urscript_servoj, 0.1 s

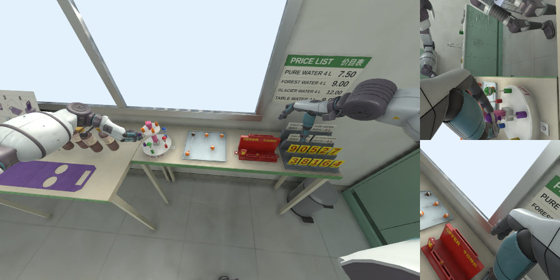R joints 61 95 -51 127 -117 44 -143, 569 -438 265, 10 2 -99, 98 15 10, 119, tips 21 -14 152, 30 130 154, 6 130 155. L joints 84 53 -77 69 138 -75 -155, 769 299 127, 47 -56 -69, 76 65 -1, 8, tips 22 -38 153, 24 -78 154, 9 -55 79. Torso joints 508. Base. Camera 174 -12 678, 67 -10 -74, -15 -99 0
servoj([1.0721, 1.6625, -0.8885, 2.2221, -2.0373, 0.7638, -2.4879]) # right
rq_move(0) # right
set_thumb([0.021, -0.014, 0.152]) # right
set_index([0.030, 0.130, 0.154]) # right
set_middle([0.006, 0.130, 0.155]) # right
servoj([1.4720, 0.9210, -1.3493, 1.2083, 2.4009, -1.3068, -2.6998]) # left
rq_move(237) # left
set_thumb([0.022, -0.038, 0.153]) # left
set_index([0.024, -0.078, 0.154]) # left
set_middle([0.009, -0.055, 0.079]) # left
set_torso([0.508])
set_base([0.000, 0.000, 0.0000])

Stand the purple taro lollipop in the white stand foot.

servoj([1.0691, 1.6597, -0.8916, 2.2202, -2.0406, 0.7631, -2.4871]) # right
servoj([1.4317, 0.9058, -1.3119, 1.1875, 2.3768, -1.3144, -2.7086]) # left
rq_move(255) # left
set_thumb([0.024, -0.047, 0.150]) # left
set_index([0.025, -0.069, 0.152]) # left
set_torso([0.509])
set_base([0.000, 0.000, -0.0001])
